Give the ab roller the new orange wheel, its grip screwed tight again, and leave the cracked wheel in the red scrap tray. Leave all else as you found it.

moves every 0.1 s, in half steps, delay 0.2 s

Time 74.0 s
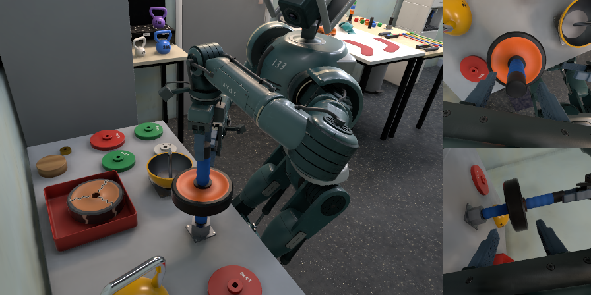C533 R499641457490499400500400501062e515647586 L494608421500600500519500598071e541569364

L500432500
L500452500
L500478500
L500494500
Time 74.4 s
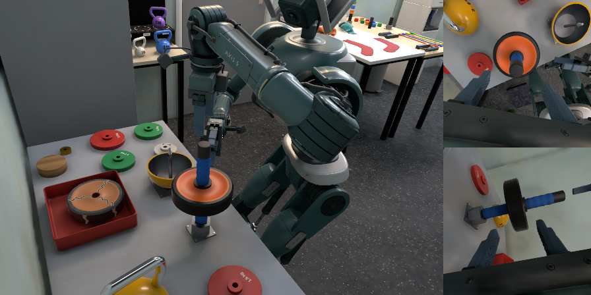C533 R499641457490499400500400501062e515647586 L494592421500600500520500598084e540562366

L500500500
hold
hold
hold
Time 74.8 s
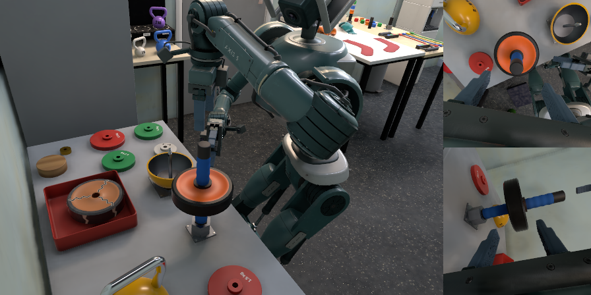C533 R499641457490499400500400501062e515647586 L494590421500600500519500598084e540561367

hold
hold
hold
hold
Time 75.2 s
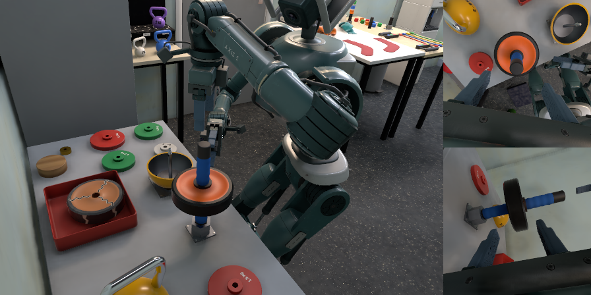C533 R499641457490499400500400501062e515647586 L494590421500600500519500598084e540561367

done
